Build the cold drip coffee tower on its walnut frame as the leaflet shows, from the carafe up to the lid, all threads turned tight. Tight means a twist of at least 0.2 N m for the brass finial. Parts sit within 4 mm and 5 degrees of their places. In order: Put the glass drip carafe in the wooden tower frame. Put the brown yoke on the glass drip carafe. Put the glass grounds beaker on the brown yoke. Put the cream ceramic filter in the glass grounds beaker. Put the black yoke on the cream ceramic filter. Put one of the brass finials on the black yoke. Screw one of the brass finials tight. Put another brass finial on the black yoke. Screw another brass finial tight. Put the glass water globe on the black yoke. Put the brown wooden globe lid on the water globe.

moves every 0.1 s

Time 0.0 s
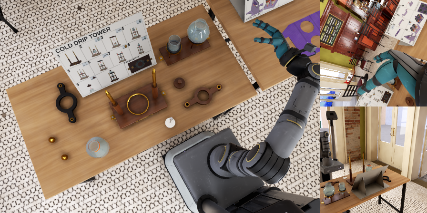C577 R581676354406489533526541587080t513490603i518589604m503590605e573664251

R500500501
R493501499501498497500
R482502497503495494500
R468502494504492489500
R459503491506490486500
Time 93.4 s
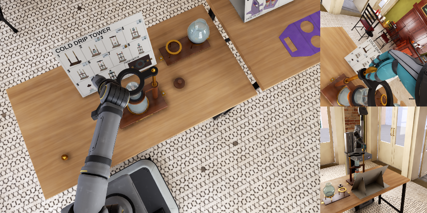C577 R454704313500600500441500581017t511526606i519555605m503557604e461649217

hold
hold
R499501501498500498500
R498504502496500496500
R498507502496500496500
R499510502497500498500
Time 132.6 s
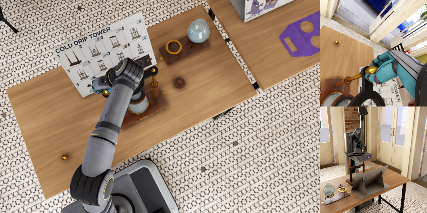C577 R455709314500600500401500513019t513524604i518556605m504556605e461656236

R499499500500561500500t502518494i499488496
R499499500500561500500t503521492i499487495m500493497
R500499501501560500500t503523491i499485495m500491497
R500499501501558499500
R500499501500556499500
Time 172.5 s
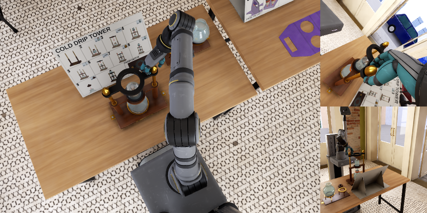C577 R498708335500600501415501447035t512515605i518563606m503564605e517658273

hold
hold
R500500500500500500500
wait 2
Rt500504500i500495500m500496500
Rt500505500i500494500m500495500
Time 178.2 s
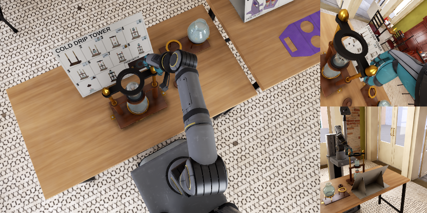C577 R498708334501600500417501556035t512515604i518563606m503564606e529648244

R500499503500436501500
R500499502499436501500
R500500502499436501500
R500500501499436501500
R500501501498442501500
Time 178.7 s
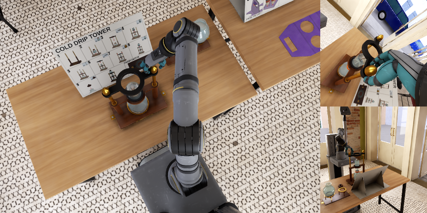C577 R498708335500600502406501465035t512515604i518563606m503564606e519654267

R500500501498461501500
hold
hold
hold
R500500500
Rt500504501i499495500m500495500
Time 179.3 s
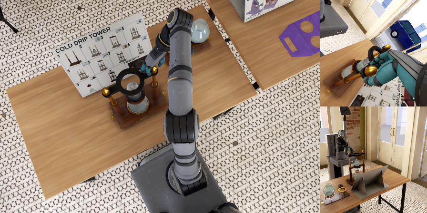C577 R498708335499600500418499443035t512515604i518563606m503564606e517659275

Rt500505501i499494500m500494500
Rt500505500i500494500
Rt500506500i500493500m500494500
Rt500506500i500499500m500494500
Rt500505500m500499500
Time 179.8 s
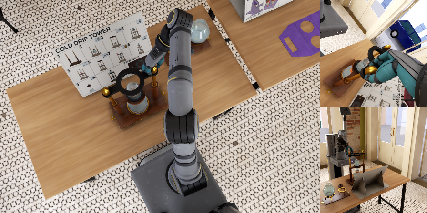C577 R498708335499600500418499443022t513522605i518558606m503557606e517659275

Rt500501499i500497499m500498499
Rt501511497i500488497m501495498
R501500500500507500500t502518494i499483495m501491497
R501500500500525499500t502520493i499482495m501490497
R501500500500545499500t502523491i499482494m500490496
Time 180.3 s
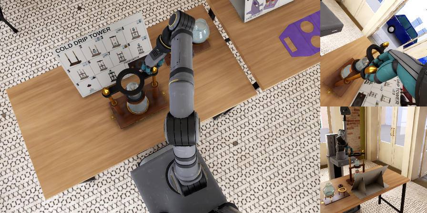C577 R498708335500600500410500457018t513524604i518555606m504556606e517658273

R500499500500558500500t503525490i499481493m500489496
R500499500500563500500
R500499500500564501500
R500500500500564500500
R500500500501564500500
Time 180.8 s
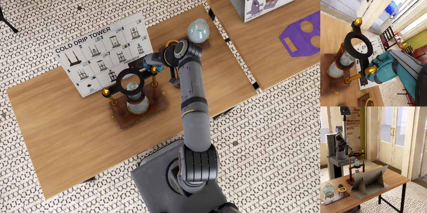C577 R497708335500600499412501547017t512525604i520555606m503555605e525649251

R499500501501562500500
R499499501501560500500
R499499501501557501500
R499499501501556500500
R499500502501557500500
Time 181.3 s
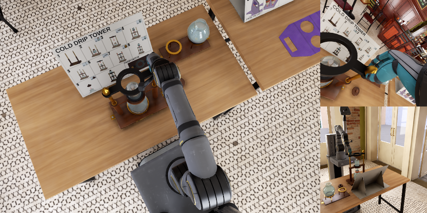C577 R497708335500600499480501598017t512525604i520555606m503555606e530648237

R499500502500559500500
R499499503500561500500
R499499503500563500500t506525490
R500499503501564499500
R500499503501564499500
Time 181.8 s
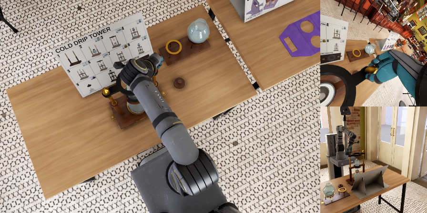C577 R497708335499600500566501575017t512525604i520554605m503555605e523648246

R500500503500564499500
R500500503500564499500
R501500503500563499500
R501499503500549499500
hold
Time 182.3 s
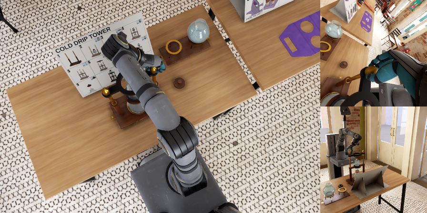C577 R497708335500600501600500498017t511525604i520554605m503555606e514655266

R500499502499510500500
Rt507525489i497482493
hold
Rt507523491i498483494m501491496
Rt503511497i499492498m501496498
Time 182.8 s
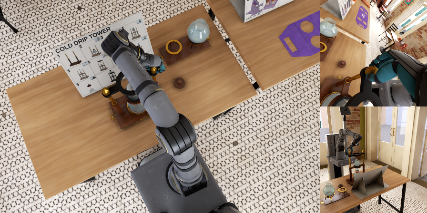C577 R497708335500600500600500494017t512525604i519554606m502555606e513656269

Rt499500500i501500500m501500500
R500499502500485500500t499499500i500501500m500501500
R500500502500464500500t500498500i500501500m500501500
R500500500500446500500t500498500i500502500m500501500
R500499499500439500500t500496500i500504500m500503500
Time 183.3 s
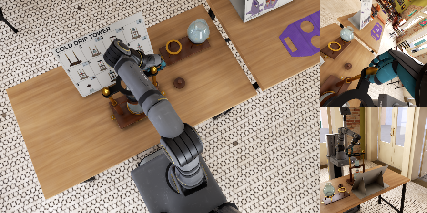C577 R497708336499600500593501536023t511521604i519557606m502558606e516653261

R500499498500437500500t501491500i500507500m500508499
R500499499500437500500i499506499m501506499
R501500499500437500500t501496500
R501499499501437500500m501500500
R501499499501438500500
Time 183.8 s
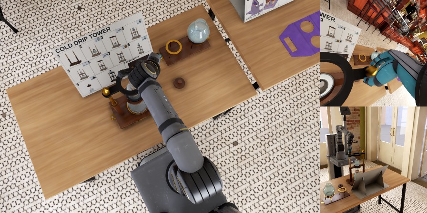C577 R497708335500600499525501597036t512515604i518563605m503564605e525648241

R501499500501440500500i499500500
R502499501500442501500
R502499501500444501500
R502499501500444501500t501501500
R501499501500442501500
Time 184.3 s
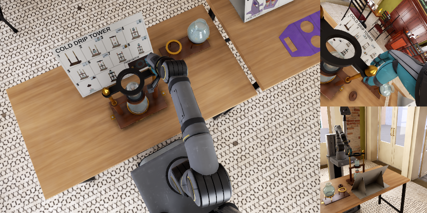C577 R497708334501600500450501587036t512515604i518563605m504563605e531648238

R501500502500439501500
R500499502500437501500
R500499502500436501500
R500499502499435501500
R500500502499435501500
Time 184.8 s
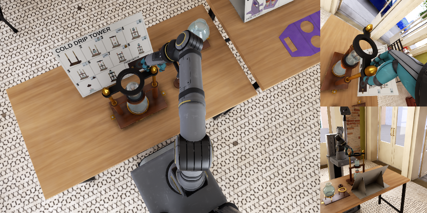C577 R498708335501600501400501502035t513515604i518563605m504563605e523650257

R500500502499436501500
R500500501499443501500
R500500500498462500500
R500500500498481500500
hold
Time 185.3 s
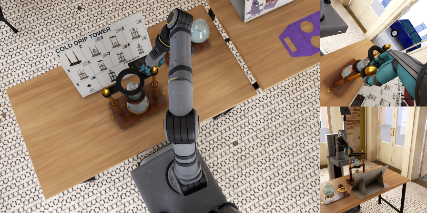C577 R498708335500600500418500443035t513515604i518563605m504563605e517659274

R501500500
hold
Rt500504500i500497500m500496500
Rt500505500i500496500m500495500
Rm500495500
Rt500504500i500496500m500495500
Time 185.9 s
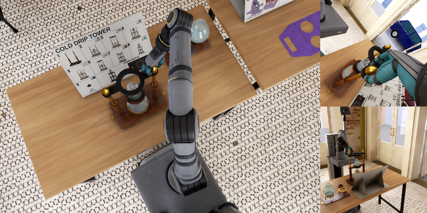C577 R498708335500600500418500443027t513519605i517560605m504559605e517659275

Rt500504500i500496500m500495500
R500500500500501500500t500504500m500500499
Rt500504500i500501500m500501500
Rt500504500i500502500
R501500501500506500500t500506498i500495499m500496499
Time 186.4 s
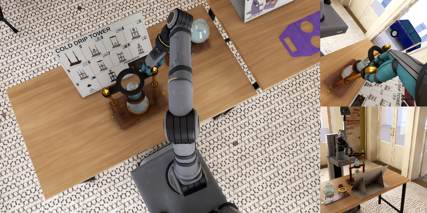C577 R498708335500600500417500444023t513523605i518559605m504559605e517659275

R500500500500525500500t501515495i500488497m500492498
R499500499500544500500t502524490i499482495m500489496
R499499499500558500500t503524490
R499499499500562500500t503524490i499483495m500491497
R499499500500563500500
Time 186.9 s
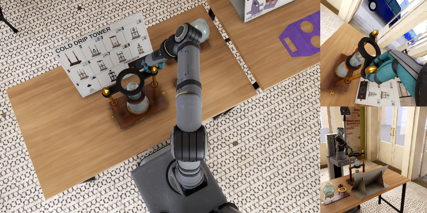C577 R498708335500600500400500501018t512526604i517557605m503555605e521652260

R499499500501563500500
R499499500501563500500t504525490m501492497
R499499500501562500500
R498499501501560500500
R498499501501557500500
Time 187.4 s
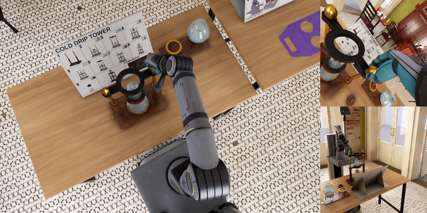C577 R497708334500600499442501582017t512525604i518556605m503555605e531648240

R498499502501556500500
R498499502501556500500
R498499503500559500500
R499499503500561499500
R499499503500563499500
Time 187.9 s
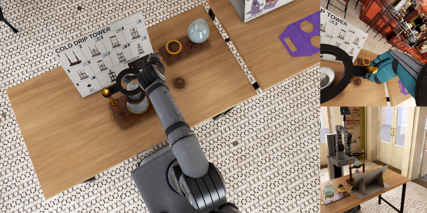C577 R497708335499600499524501597017t511525604i518556605m503555605e526648239

R500499504501564499500
R500499504501564499500
R500499504500564499500t506525490i499484494
R501499504499564499500
R501499503499563499500
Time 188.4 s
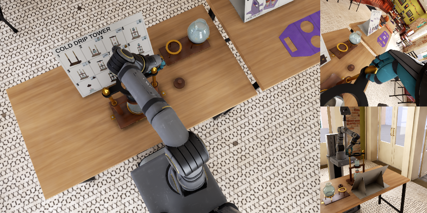C577 R497708335499600500593501536018t511525604i518556605m503555605e518651259

R501499503499549499500
R501499503499528499500
R501499502
hold
R501499502t507525490
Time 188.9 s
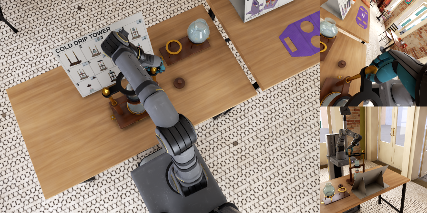C577 R497708335500600500600500494018t511525604i518556605m503555605e513656269

Rt507523491i499485495m501492497
Rt503511497i499493498m500497499
R501499502500499500500t499500500i500501500m500501500
R501499502500485500500t499499500
R501499502500464500500t500498500i500501500m500502500
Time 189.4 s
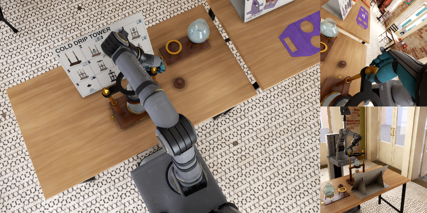C577 R497708336499600501600501497021t511523604i518558605m503557605e513656268

R500499501500447499500t501498500i500502500m500502500
R500499500500439499500t501497500i500504500m500503500
R500499499500437499500t501492500i500506500m500506500
R500499498500436500500i500504500m501504500
R501500498500437500500t501495500
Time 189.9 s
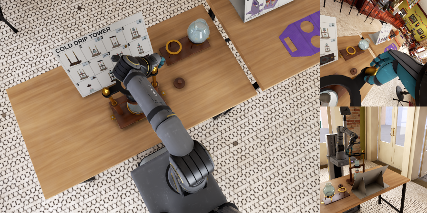C577 R497708335500600500567500574033t512517604i518563605m503562605e522649248

R501500499500437500500
R501499500500438500500
R501498501500440500500
R502498501501442501500
R502499501501444501500
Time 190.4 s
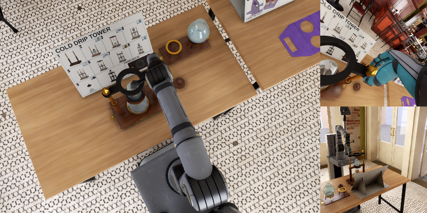C577 R497708334501600499481501598035t513515604i518563605m504563605e529648237

R502499502500444501500
R501500502500441500500
R501500502500438501500
R500499502500436501500
R500498502500436501500
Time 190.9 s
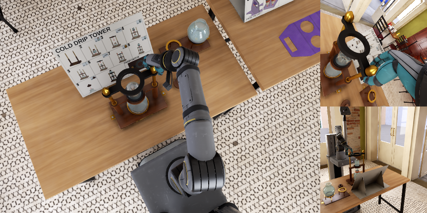C577 R498709334501600500412501548035t513515604i518563605m504563605e527648248

R500499502500436501500
R501500502499436501500
R500500501499436501500e476526557
R500500501498442500500
R500500501499461500500
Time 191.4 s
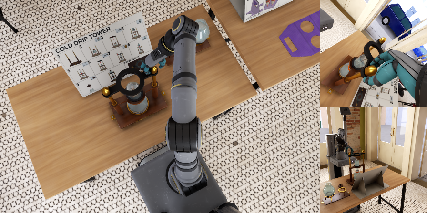C577 R498708335500600501410500457035t513515604i518563605m504563605e517657271

hold
R501500500499495500500
hold
hold
Rt500505500i500496500m500496500
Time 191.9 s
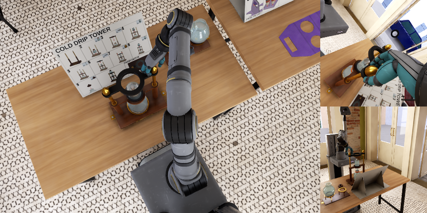C577 R498708335500600500418500443035t513515604i518563605m504563605e516659275

Rt500506500i500495500m500495500
Rm500495500
Rt500505500i500495500m500494500
Rt500504500i500495500m500495500
R500500500500501500500t500504500i500495500m500499500
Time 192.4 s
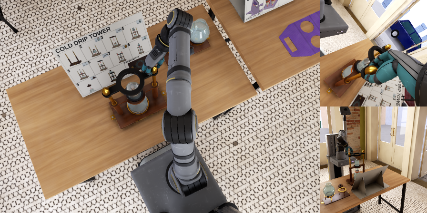C577 R498708335500600500418500443022t513522605i518557606m504557606e516659275

Rt500500499i500499500m500498499
R501500501500504500500t501510497i499494498m500495498
R501500500500521500500t502520494i499487496m500492497
R500500500500541500500t503526490i499483493m500490496
R500499500500556500500i499483494m500490496
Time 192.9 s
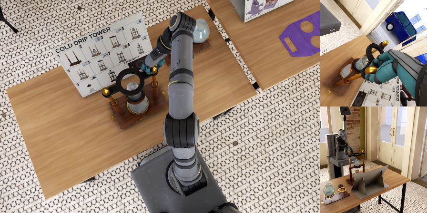C577 R498708335500600500411500455019t513524604i518556605m503556605e517656270

R499499500500561500500t501517494i499487496m500492497
R500499500500563500500t501519493i499487496m501491497
R499500500500563500500t501522492i499485495
R500500501501563501500t502525490i499484494m501490496
R500500501501563500500
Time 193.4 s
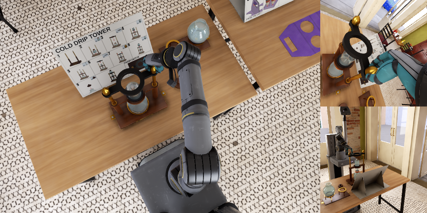C577 R497709334500600499415501552018t512524604i518555605m504556605e527648247

R500499502501560500500m500489496
R499499502501558500500t504524491
R500499502501556500500
R500499502501557500500
R500499502500558500500
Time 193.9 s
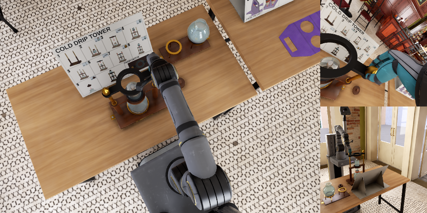C577 R497709334500600499485501599018t512525604i518555605m503556605e530648237

R500500503500561500500
R500500503500563499500
R501499503501564499500
R501499503500564499500
R501499502500564499500
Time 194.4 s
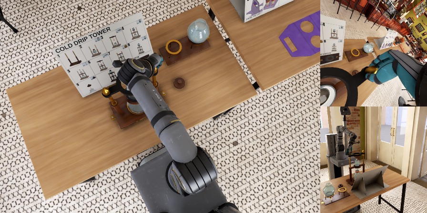C577 R497708335499600500570501571017t512525604i518554605m503555605e522649249

R501500502500564499500
R501500502500564499500
R501500501499553499500
R501499501499533500500
hold
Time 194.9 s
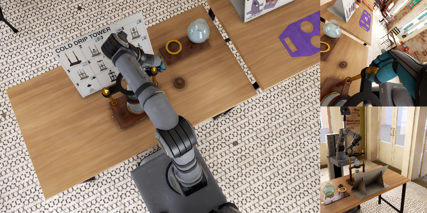C577 R497709336500600501600500497017t512525604i518554605m503556606e513656267

hold
Rt504521492i499487495m500490496
Rt503517495i499490497m500491497
hold
Rm501492497
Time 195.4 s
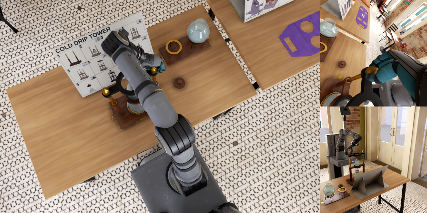C577 R497708336500600500600500494018t512524604i517555605m503555606e512656268

R500499500
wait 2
Rt501509498i500494499m500496499
R500499500500496500500t499500500i500499500m499500500
R500499500500479500500t500499500i500501500m500501500
R500499500500459500500t500499500i500502500m500502500
R500499499500444500500t500498500i500502500m501502500
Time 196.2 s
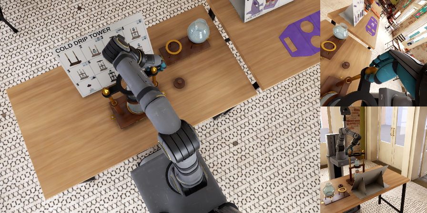C577 R497708336499600500597501523023t513522605i518557606m503558606e514654264

R500499499500438499500t499498500i500503500m500503500
R500499499500436499500t499492499i500507499m500507499
R500500499500436500500t500494500i500506500m500505499
R501500499500437500500i500503500
R501500499500438501500
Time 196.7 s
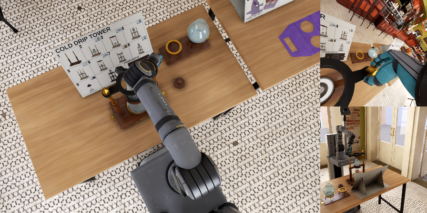C577 R497709335500600499538501593035t513516605i518563605m503564605e525648243

R501499499501439501500
R501499500501441501500m500499500
R502499501501443501500
R502499502500444501500
R502499502500443501500
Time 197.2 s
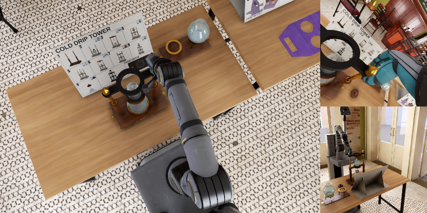C577 R497708334501600499453501588035t513515605i518563605m503563605e531648238

R501499502500441501500
R501499502500438501500
R500499502500437501500
R500499502500436501500
R500500502499436501500
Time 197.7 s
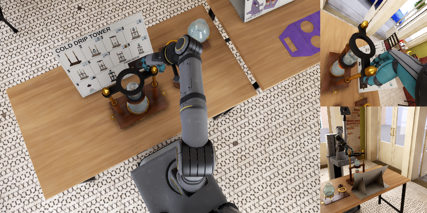C577 R498708335501600501403501525035t513515605i518563605m503563605e524650254

R501500501499436501500
R501500501499436501500
R501500501499447501500
R500501501498468500500
hold
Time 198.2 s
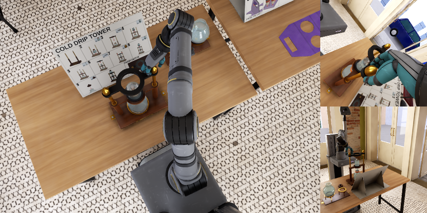C577 R498708335500600501417500444035t513515605i518563605m503563605e516659274

R500500500
hold
R501499500500500500500
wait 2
Rt500506500i500495500m500495500
hold
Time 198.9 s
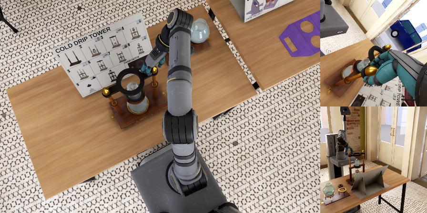C577 R498708335500600500418500443030t513518605i518561605m503561605e516659275

Ri500495500m500495500
Rt500505500i500495500m500495500
Rt500505500i500499500m500497500
R500500501500501500500t500505500m501500500
Rt500502500
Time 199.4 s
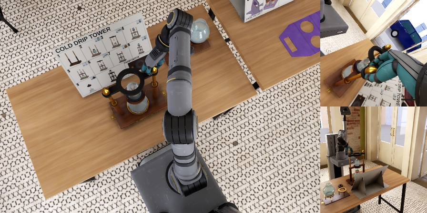C577 R498708335500600500418500443021t513523605i518558606m503558606e516659274

R500500501500504500500t501509497i500491498m500495498
R500500500500521500500t501518493i499484495m500491497
R500500500500541500500t502525489i499480493m500488496
R500500500500556500500t501518494i499486496m500492498
R500499500500562500500t501519493i499486495m500492497
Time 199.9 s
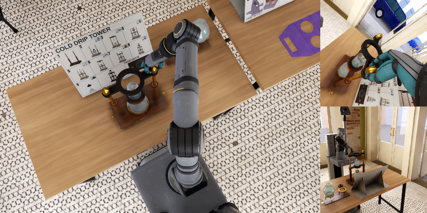C577 R498708335500600500402500479018t513525604i518556605m503556605e519654266

R499500500500563500500t502521492i499484495m501491497
R500500501500563500500t502524490i499483494m501490496
R500500501500563501500
R500500501501562500500
R500500501501560500500
